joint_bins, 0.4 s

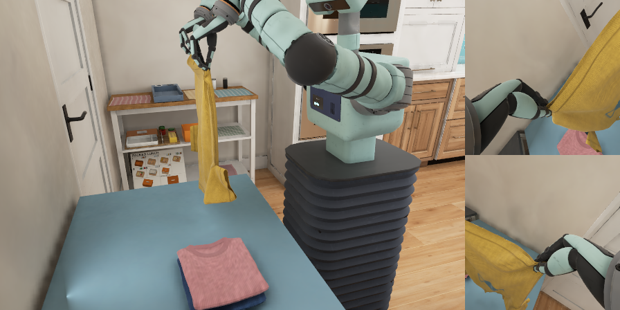R joints 126 84 -89 108 -91 71 -139, 475 -169 507, -2 42 -91, 100 4 0, 0, tips 11 35 105, 18 41 105, 4 43 106. L joints 102 48 -45 100 127 -140 117, 480 88 491, -1 5 -100, -100 6 1, 0, tips 12 -36 105, 18 -42 106, 3 -41 104. Torso joints 277. Base. Camera 616 885 588, -22 -90 -39, -97 25 -2

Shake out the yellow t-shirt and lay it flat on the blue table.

130 128 123 128 125 126 133 0 128 128 128 128 128 128 128 128 128 144 128 113 121 136 122 139 0 128 128 128 128 128 128 128 128 128 128 128 128 128
